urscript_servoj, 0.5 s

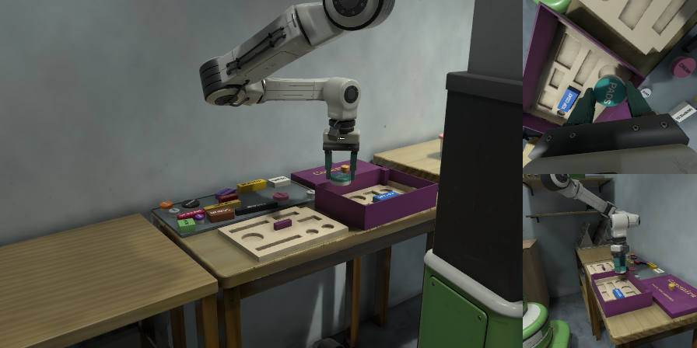R joints -42 64 112 117 -58 -84 -49, 611 -134 101, -1 0 -100, 54 84 0, 55. Torso joints 483. Base. Camera -523 523 535, 89 -33 -31, -36 -93 -2
servoj([-0.7297, 1.1230, 1.9500, 2.0379, -1.0070, -1.4682, -0.8589])
rq_move(107)
set_torso([0.483])
set_base([0.000, 0.000, 0.0000])

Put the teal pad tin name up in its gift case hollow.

servoj([-0.7341, 1.0516, 2.0335, 1.9191, -0.9209, -1.3763, -0.8095])
rq_move(114)
